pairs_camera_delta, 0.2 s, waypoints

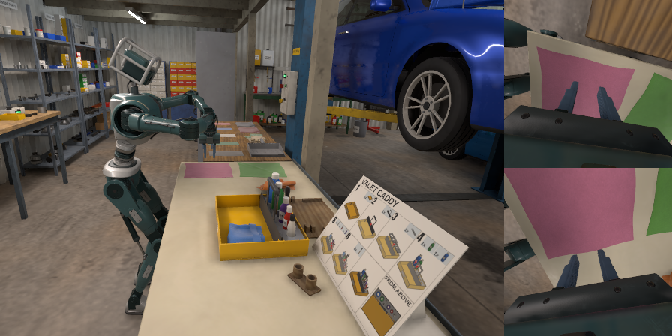R -232 -67 1676, -4 95 31, 99 -1 16, 36. L -270 -128 1863, -4 95 31, 99 -1 16, 36. Base. Camera 588, 4 -95 -31

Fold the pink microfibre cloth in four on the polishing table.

R: position x=-2 y=+26 z=+5 | L: position x=-1 y=+25 z=+8
